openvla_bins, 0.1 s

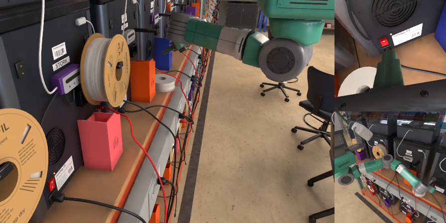R -12 -300 1379, -76 35 55, 39 -42 82, 0. Base. Camera 1748, 1 -88 -47

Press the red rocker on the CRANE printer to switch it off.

118 137 135 128 128 128 0 128 128 128
